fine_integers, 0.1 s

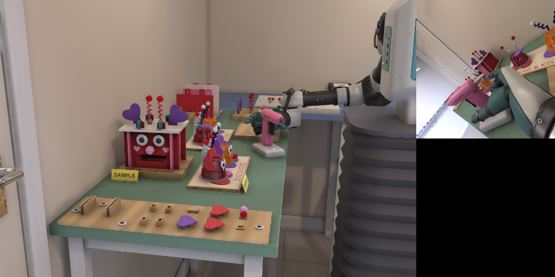R 389 -232 90, -12 99 -3, 98 12 12, 72, tips 15 -12 123, 15 106 124, 6 43 78, -10 40 68, -22 39 61. Base. Camera 293 1202 434, 19 -95 -27, -98 -20 0
38866,-23234,9008,-10765,-13746,-11942,7194,1521,-1224,12295,1537,10602,12358,639,4339,7775,-1017,3985,6764,-2173,3900,6112,0,0,0

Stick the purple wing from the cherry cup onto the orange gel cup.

39030,-23516,9181,-11031,-13362,-11704,5927,1521,76,12495,1537,9402,12558,623,4321,7474,-1017,3983,6737,-2154,3940,6039,-7,11,0
